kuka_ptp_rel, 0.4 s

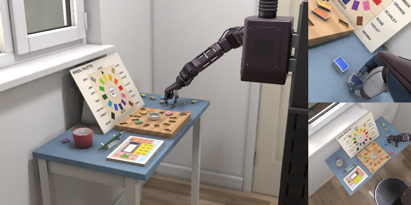R joints 71 61 -109 89 47 -22 47, 514 -299 21, 0 0 -100, 98 22 0, 7, tips 13 26 104, 13 53 105, 5 37 55, -8 33 50, -18 33 45. Torso joints 629. Base. Camera -98 1393 623, 36 -88 -31, -92 -38 -1

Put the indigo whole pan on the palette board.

PTP_REL {A1 17.12, A2 1.17, A3 -13.42, A4 7.97, A5 25.98, A6 2.09, A7 -31.27}
GRIP(0.0)
SET_middle({middle_x 0.0, middle_y 0.0, middle_z -1.5})
SET_ring({ring_x 0.1, ring_y 1.0, ring_z -1.6})
SET_little({little_x -0.3, little_y 0.9, little_z -0.8})
SET_torso({t1 0.9})
